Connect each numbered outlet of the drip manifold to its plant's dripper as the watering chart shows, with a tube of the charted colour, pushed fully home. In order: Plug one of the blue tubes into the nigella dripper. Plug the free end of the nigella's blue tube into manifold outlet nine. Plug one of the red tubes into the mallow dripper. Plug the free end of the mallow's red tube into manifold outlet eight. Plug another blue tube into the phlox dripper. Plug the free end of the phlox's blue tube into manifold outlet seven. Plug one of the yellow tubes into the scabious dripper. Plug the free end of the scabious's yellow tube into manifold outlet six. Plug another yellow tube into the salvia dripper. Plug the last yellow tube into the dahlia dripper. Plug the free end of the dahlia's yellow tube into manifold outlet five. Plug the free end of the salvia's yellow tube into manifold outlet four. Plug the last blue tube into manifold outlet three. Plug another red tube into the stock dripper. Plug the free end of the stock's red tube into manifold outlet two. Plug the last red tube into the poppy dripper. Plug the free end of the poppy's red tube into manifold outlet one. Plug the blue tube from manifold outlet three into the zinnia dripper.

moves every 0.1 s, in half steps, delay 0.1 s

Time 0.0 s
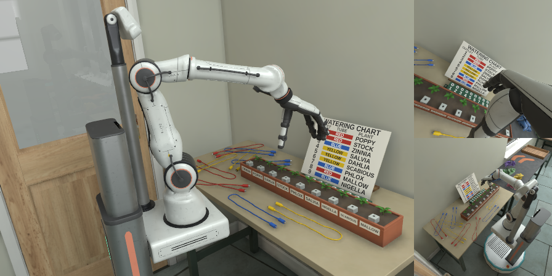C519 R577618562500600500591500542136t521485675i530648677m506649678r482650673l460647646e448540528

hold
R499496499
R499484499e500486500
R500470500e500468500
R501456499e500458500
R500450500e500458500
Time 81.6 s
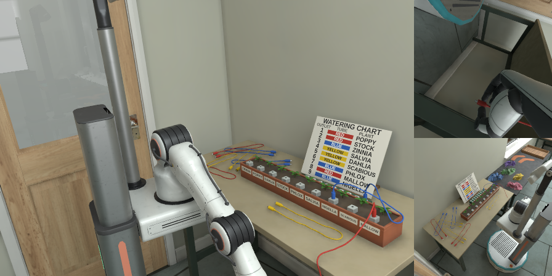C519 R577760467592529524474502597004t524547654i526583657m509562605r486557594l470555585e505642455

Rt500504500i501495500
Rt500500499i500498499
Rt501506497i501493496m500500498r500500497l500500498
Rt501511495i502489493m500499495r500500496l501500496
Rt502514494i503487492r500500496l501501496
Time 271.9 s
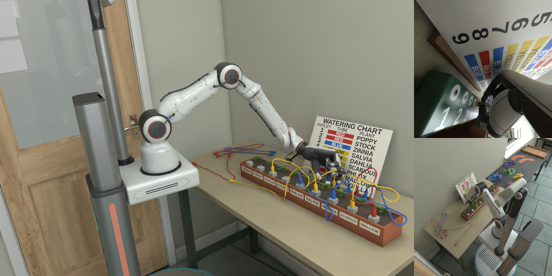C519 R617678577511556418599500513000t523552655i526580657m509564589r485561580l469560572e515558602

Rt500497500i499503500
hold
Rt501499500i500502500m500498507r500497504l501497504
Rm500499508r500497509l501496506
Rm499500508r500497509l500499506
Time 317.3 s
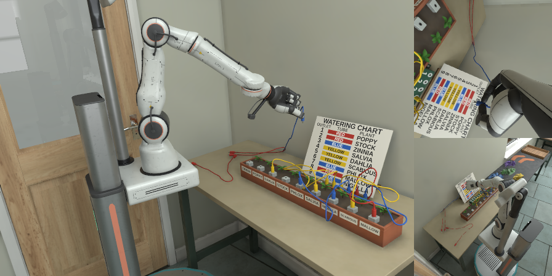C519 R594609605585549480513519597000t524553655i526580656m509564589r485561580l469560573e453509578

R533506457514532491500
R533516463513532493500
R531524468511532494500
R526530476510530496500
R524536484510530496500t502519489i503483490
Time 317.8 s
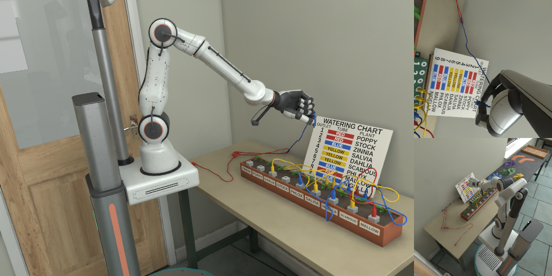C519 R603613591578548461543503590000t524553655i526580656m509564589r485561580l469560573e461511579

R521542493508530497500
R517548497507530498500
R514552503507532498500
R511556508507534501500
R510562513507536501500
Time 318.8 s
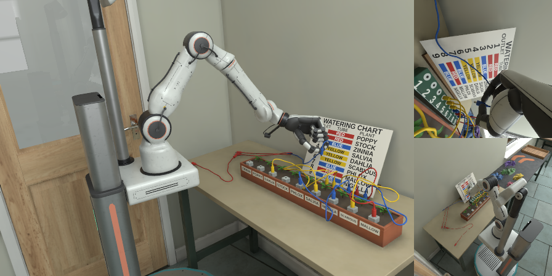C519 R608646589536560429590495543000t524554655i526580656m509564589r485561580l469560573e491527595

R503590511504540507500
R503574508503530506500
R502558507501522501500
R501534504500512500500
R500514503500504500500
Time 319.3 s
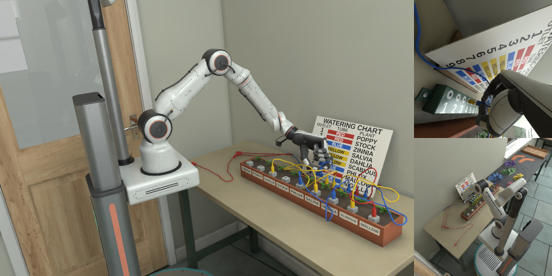C519 R607668590507565425600500510000t524554655i526580656m509564589r485561580l469560573e506545606

hold
Rt502516491i503485492m500500499r500500499l500500499
Rt502512494i502489495m500500498r500501498
Rt501509495i501492496
Rm499500500
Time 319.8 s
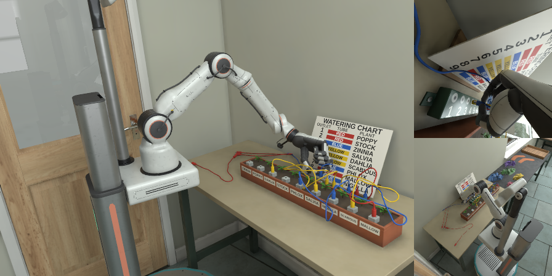C519 R607670591506565424600500508000t525553655i526580656m509564589r485561579l468560572e507547606

Rm500500501
hold
hold
R499500499r500500501
hold
hold
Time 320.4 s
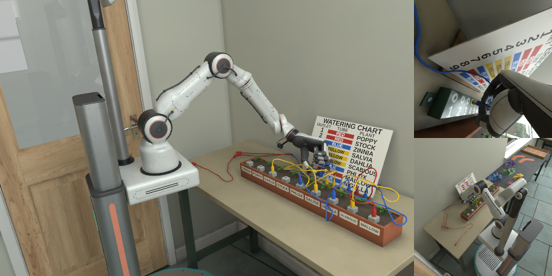C519 R607671591506565424600500508000t524553655i526580657m509564588r486562579l468560572e507547606

hold
R499506499
R497514497t501509496
R499516496t501508496i501493496
R499514496i501493497
R497514497
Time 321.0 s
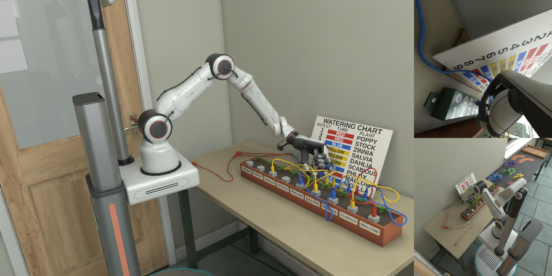C519 R607674590506565424600500508000t524553655i526581657m509564588r486562579l468560572e508549607

R499512499
R500506497t501507497
R501502496
R499502501
R497504506l501500501
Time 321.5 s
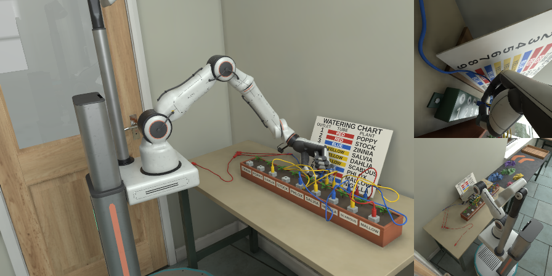C519 R607676590506565424600500508000t524553655i526581657m509564588r486562579l468560572e509551607

R494504509t502509496i502492496
R494506509t502510495i502491495
Rt502511495i502489494
R496504501t503512494i502488493
Rt503514494i503487493
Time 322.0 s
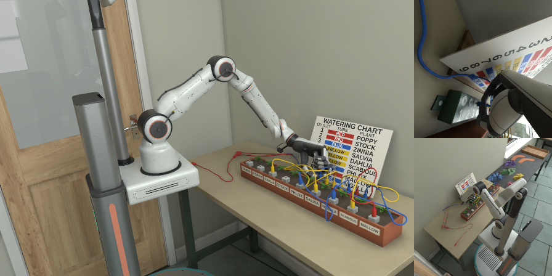C519 R607677592506565424600500508000t523554655i526581657m509564588r486562580l469560572e509552608

Rt503514493i503486492
hold
hold
R496502501t504521489i504479488m500500501r500499500
R496504501t505527484i505474483
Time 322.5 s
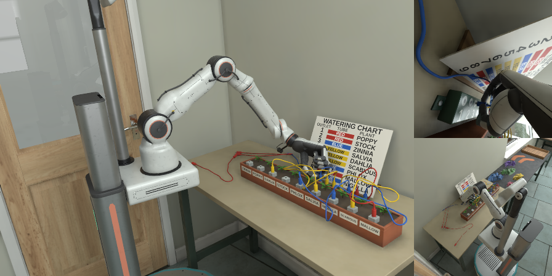C519 R607676592506565424600500508000t523554655i526581657m509564589r486562580l469560572e509552608

R496506501t505528483i506473482
R494510500
R493514502t506528483
R493514502
R492514500
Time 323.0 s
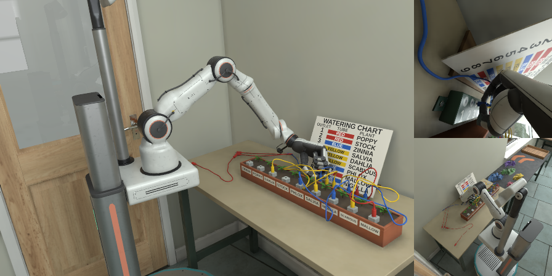C519 R607677592506565424600500508000t522555655i525582658m509564589r486561580l469560572e509552608

R490516502
hold
R493514502
R494516500
R496516499
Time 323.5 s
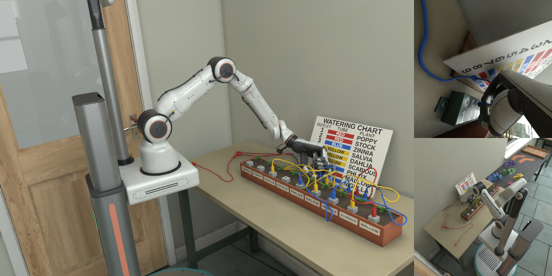C519 R607678593506565424600499508000t520555654i525582658m509564589r486561580l469560572e509553609

hold
R494512497
R494508497
R494504497
R494502497
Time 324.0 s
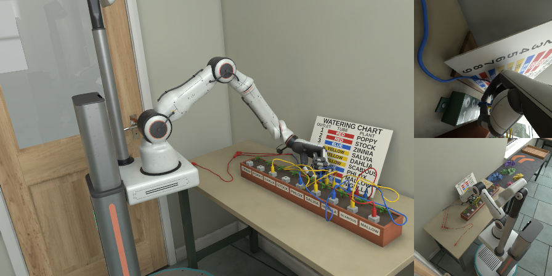C519 R607678593506565424600500508000t520555654i526582658m509564589r486561580l469560572e509553609

hold
hold
hold
hold
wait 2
R493504496
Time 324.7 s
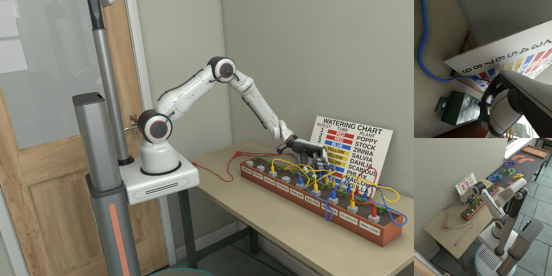C519 R607678593506565424600500508000t521555654i526582658m509564589r486561580l469560572e509553609

R490506493
R491510492
R493516493
R491518494
R490520496
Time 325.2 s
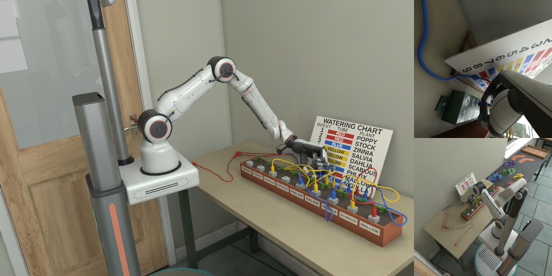C519 R606678592507565425600499508000t521555654i526582658m509564589r486561580l469560572e509552608

R490520499
R492516500
R492516500
R491514497
R491510497
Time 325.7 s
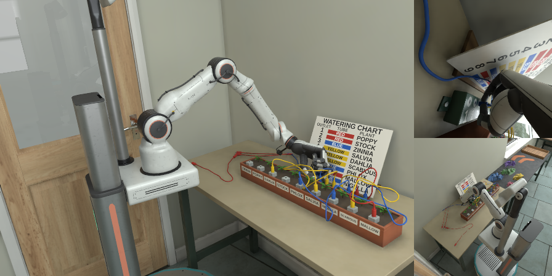C519 R606679592507565424600499508000t521555654i525582658m509564589r486561580l469560572e510553609

R493506496
hold
hold
hold
hold
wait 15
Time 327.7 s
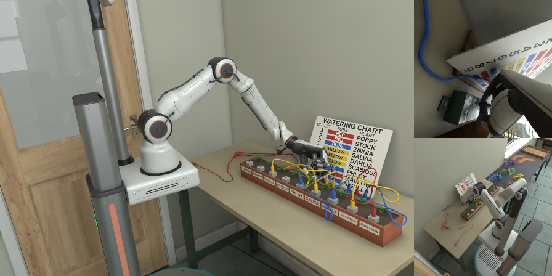C519 R606679592506565425600499508000t522555654i525582658m509564589r486561580l469560572e510553608

hold
hold
hold
hold
hold
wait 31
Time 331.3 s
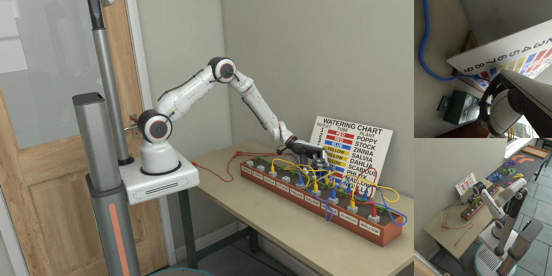C519 R606679592506565425600499508000t522555654i525582658m509564589r486561580l469560572e510553608

hold
hold
hold
hold
hold
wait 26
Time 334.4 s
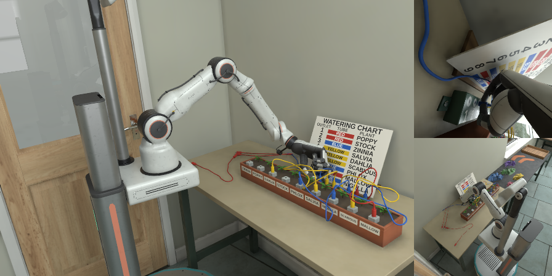C519 R606679592506565425600499508000t522555654i525582658m509564589r486561580l469560572e510553608

hold
hold
hold
hold
hold
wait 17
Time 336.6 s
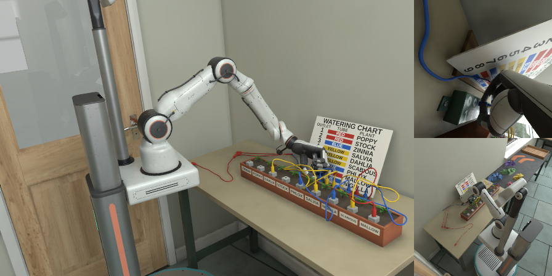C519 R606679592506565425600499508000t522555654i525582658m509564589r486561580l469560572e510553608

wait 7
R494504497t507526484
R496502499t505519490i504479487m500499504r500499502l501499502
Rt503503497i501494495m500497510r500499506l501497507
Rt502493500i499503498m499499509r500497513l502496509
Rt502491500i499505498m499500510r500497510l501498509
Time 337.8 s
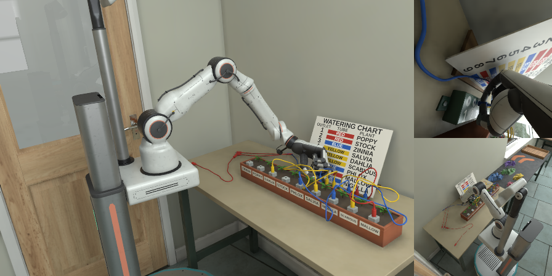C519 R606679592506565425600500508000t523555654i527582658m509563592r486560581l469559574e510553608

Rt501491501i499505499m500500508
Rt500497501m500499505r500500502
R499496501t500498500i498503500m500500502r500500501l500500501
R499484510t500495500i498508500
R499472518i499506500
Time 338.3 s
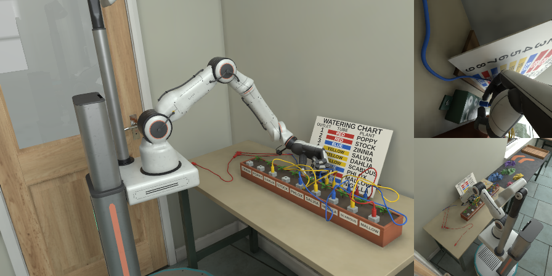C519 R606679592506565424600500508008t525546655i525588656m509561605r486557593l470556584e510553609

R500470523
R500472523
R498472523
R495468526501502499500t500503500i500499501
R485448536507506496500t500505500i500499500
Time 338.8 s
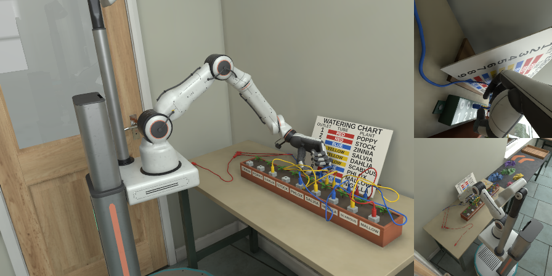C519 R606673597506565425600500508015t524541655i524593656m509562606r486557594l469556584e507550610

R474428550517510491500t500510497i501493497m500500497r500500497l501500498
R469424567528516488500t501515494i502487494m500499495r500500496l501501496
R469438578537524485500t500496501i500500501m500500501r500500501l500500501
R472460587542526482500t500499500i500497500m500501500r500501500l500500501
R472480592545526482500t499491503i499504503m500501503r500500503l500500502
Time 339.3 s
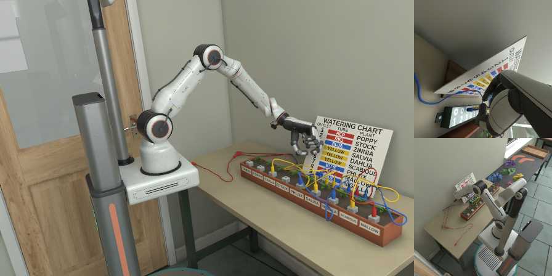C519 R600657614505579438599489495000t525553651i526585653m509561602r486557591l470556582e496538612

R470494594546528481500
R468500594549526481500t500496502
R468514588548522485500
R470528585546520486500
R493552574545518491500
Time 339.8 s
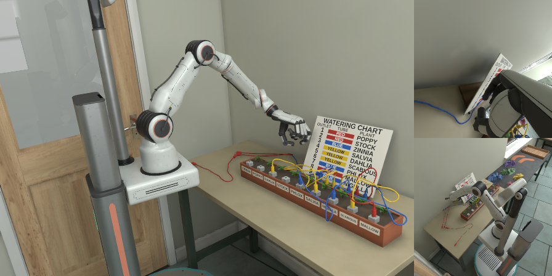C519 R593656642512596476591480465010t524544655i525589656m509562605r486557594l470556584e489535616

R515568556544514495500
R525574538540512499500
R523570528534508502500
R520558517527504504500
R516542510520502502500
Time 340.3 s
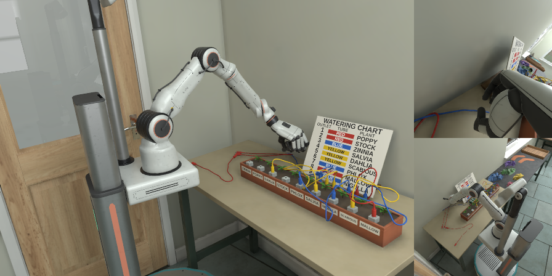C519 R596674659515598510585493447010t525544655i525589656m509562605r486557594l470556584e495543620

R510524504513502501500
R506508500506500500500
hold
hold
hold
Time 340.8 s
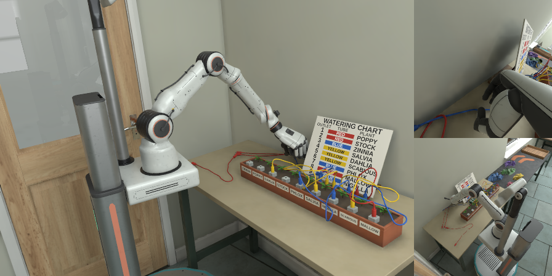C519 R598681662513597520584500446010t525544655i525589656m509562605r486557594l470556584e499547620

R500512506
R503526514
R503534517
R505528515
R502526507
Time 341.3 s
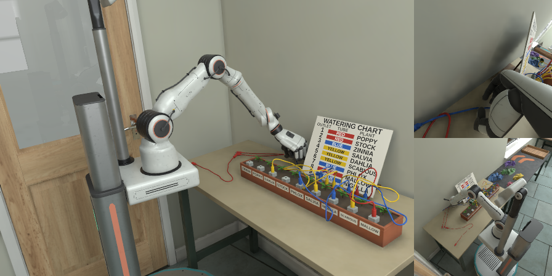C519 R599685664513597520584500446010t525544655i525589656m509562605r486557594l470556584e501551622

R500522500
R500514497
R500506497
R499504499
hold
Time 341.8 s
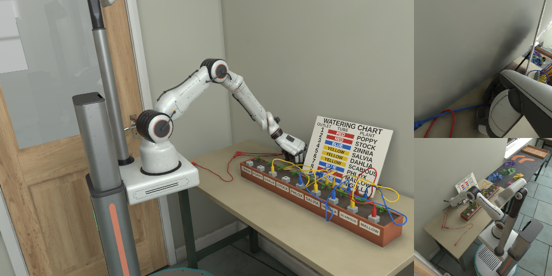C519 R599691666513597520584500446010t525544654i525589656m509562605r486557594l470556584e502555624

hold
Rt500504501i500498501
Rt500506501i501496501
Ri501495500
Ri500495500
Ri500495500
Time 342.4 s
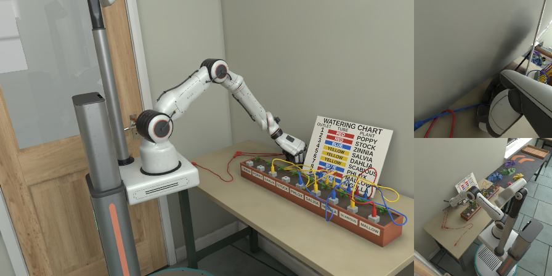C519 R599691666513597520584499446002t525550654i526585656m509562605r486557594l470556584e502556624

Rt499501500i500495500
Rt500502500i501495500
Rt500503500i501495500
Rt500503501i501496501
Rt499503501i500496501
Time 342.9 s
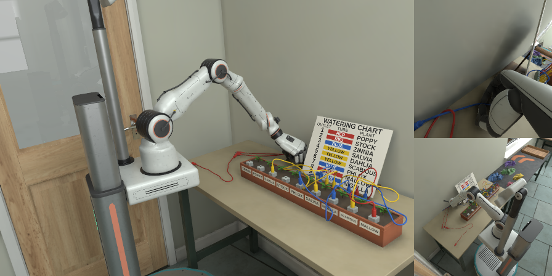C519 R599691666513597520584499446000t525552654i526578656m509562605r486557594l470556584e502556624

Rt499504501i500495500
Rt499504500i500495499
Rt499500500i500498499
Rt500503498i501496498r500500499
Rt500506497i501493496m500500496r500500496l501500497
R499504496t501508497i502491496
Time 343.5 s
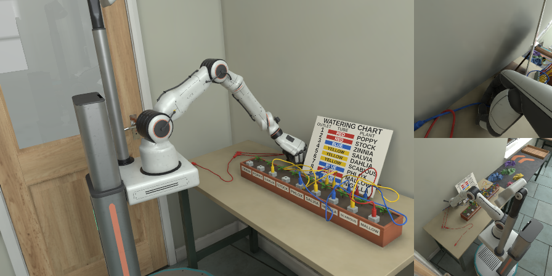C519 R599691666513597520584499446000t525554655i526576657m509562605r486557594l470556584e502556624

Rt500508497m500500495r500500496l501501496
Rm500500495r500500496l501501496
Rr500500496
Rm500500496r500501496l500501497
Rm500500496r500501496l500501497
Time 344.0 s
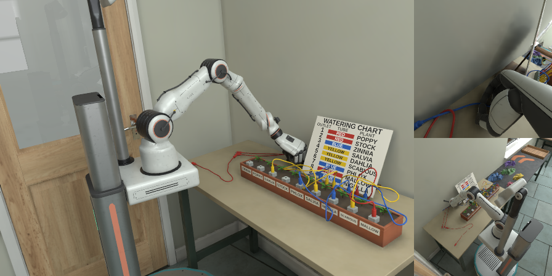C519 R599691666513597520584499446000t526554654i528573657m509562598r486557588l470557579e502556624

R500500497t500509496i501492495m500500496r499501496l500501497
R499494496t501515493i502487492m500501496r499501497l500501497
R494480494t501516492i502486491m500501497r499501497
R483444489497498497500t501514493i503487492m500501497r500502498l500501498
R470414482493496496500t500511495i502489494m500501498r500502498
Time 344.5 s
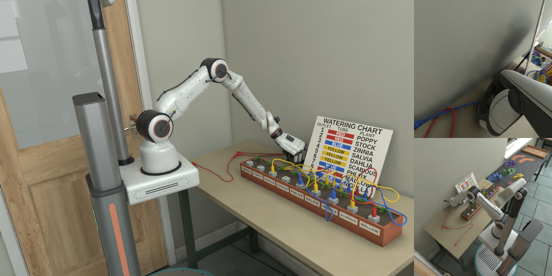C519 R599689665513597520584499446000t526556654i527573656m509563591r486558581l469559574e502554624

R459402477496484499500t500510495i502491495
R450408474501472504500t500512495i502489494r499502499
R451416473503470506500t501513494i503488493
R457430478503476506500t501515493i503486492
R463444484501486504500t501516492i503485491
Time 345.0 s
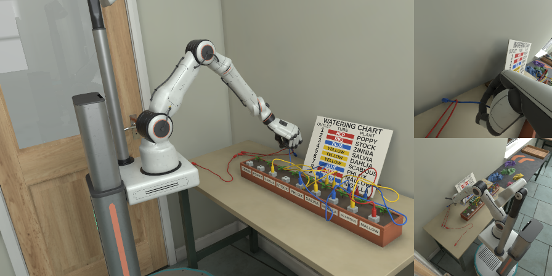C519 R588666660511597520592498461000t526556654i527573656m509564589r485561580l469560572e489532613

R470456485503492503500
R481472490
hold
R497498497t500514493i502486492
Rt500509496i501490495m500501499r500501499l500500499
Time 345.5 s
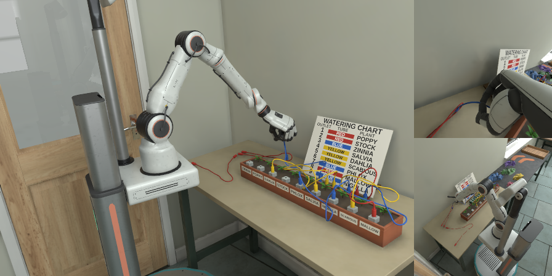C519 R582656658508597523595499468000t526557654i527573656m509564589r485561580l469560572e481524606

Rt500507497i501493496
hold
Rl501500500
hold
Rm500499501
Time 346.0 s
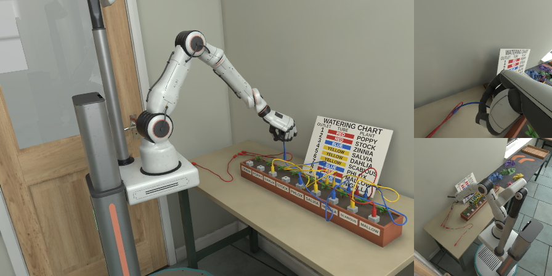C519 R582656657508597523595500468000t526557655i528573657m509565588r486562579l468560571e481524606

hold
hold
hold
hold
hold
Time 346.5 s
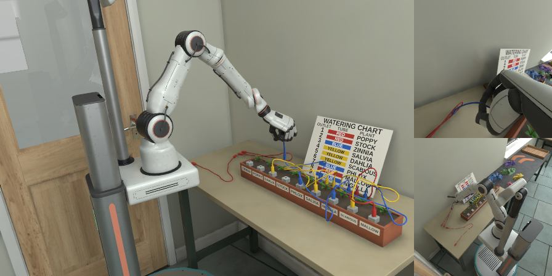C519 R582656657508597523595500468000t526557655i528573657m509564589r486562579l469560571e481524606

hold
hold
hold
R483494495487488502500
R469490492475478503500
R460488492469472503500t500508496i501492495
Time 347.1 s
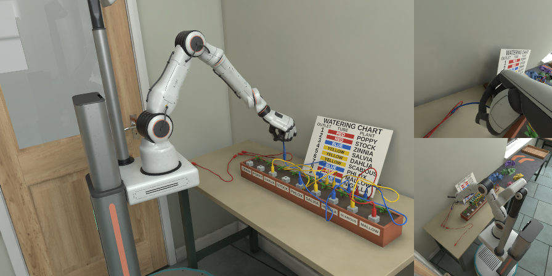C519 R580656657507598519596499471000t526557655i528573657m509564589r486562579l469560572e480524606

R459490491468468505500t500510495i501490494
R464490491472472506500t500511494i502489493
R470492491477478506500t501513493i503487492
R480496495487488504500t500514492i501486491
R491496497494496503500t500513493i500487492
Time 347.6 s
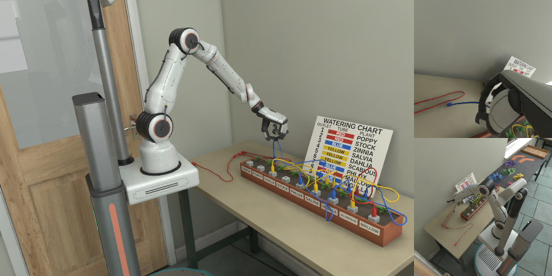C519 R570654654501600493600499497000t527557654i530572656m509564589r486562579l469560572e475521606

Rt500509496i501491495m500501499
R500498497500500500500t500507497i501493496
hold
hold
hold
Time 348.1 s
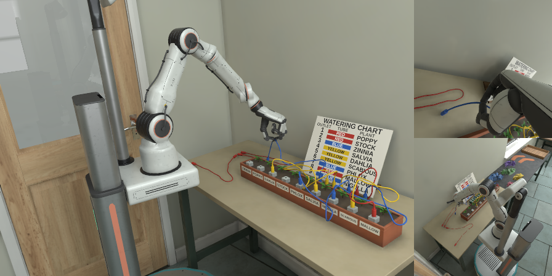C519 R569653653500600491600500499000t525557654i527573656m509565588r486562579l469560572e475521606

Rm500499501
hold
R499514499t500506497i501493496
R499538501500500503500
R503566500503502506500
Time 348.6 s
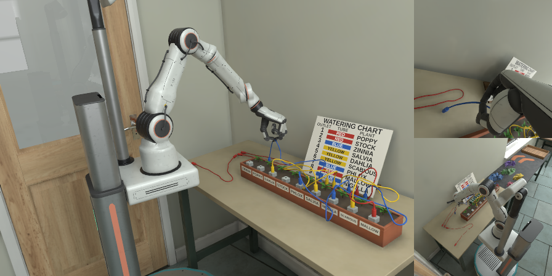C519 R569654653500600491600500499000t525557654i527573656m509564589r486562579l469560571e476521607

R507582496504502504500t500505498i501494497
R515594487509502503500t500506497i501493496
R524592481510500501500t501507497i502492496
R524582481510494498500t501508496i502491495
R520560486508488494500t501510495i502490494
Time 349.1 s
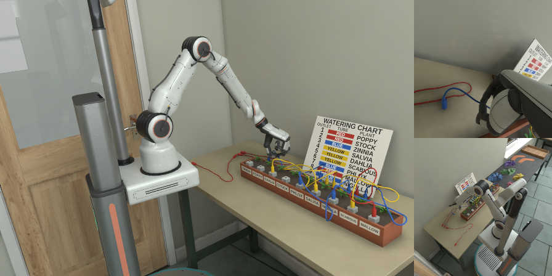C519 R573677652495600495600505498000t525557654i527573657m509564589r486562579l469560572e488532612

R513540490506486494500i502489494
R506526494506486494500t501511494
R503518494503488494500
R501512496503490494500
R500508497503494497500t499509495i497492494m500500501r500499502l501499502
